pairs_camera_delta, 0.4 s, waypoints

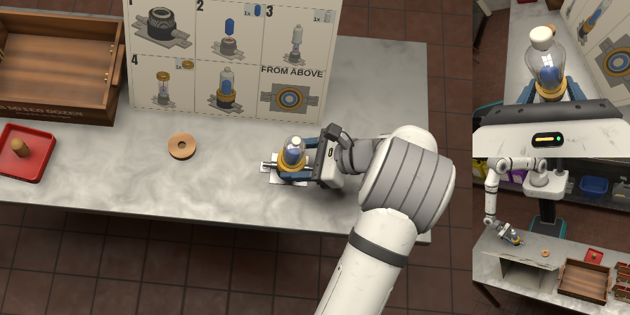R 111 7 1226, -77 6 63, 24 -90 37, 58. Camera 1192, 0 -37 -93

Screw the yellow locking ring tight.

position x=-1 y=-2 z=+0 rotation rx=+0.3 ry=+9.6 rz=+23.9 grip=-5
